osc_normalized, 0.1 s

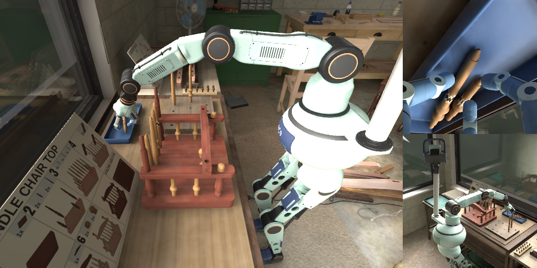R 759 -144 47, 36 -23 -90, 92 22 31, 35, tips 0 -29 146, 21 12 147, -21 12 147. Base. Camera 439 707 633, -3 -79 -61, -100 3 1

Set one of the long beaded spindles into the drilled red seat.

[0.000, 0.000, 0.000, 0.000, 0.000, 0.000, 0.54, 0.000, 0.008, 0.000, 0.000, 0.000, 0.000, 0.000, 0.000, 0.000, 0.000, 0.000, 0.000]
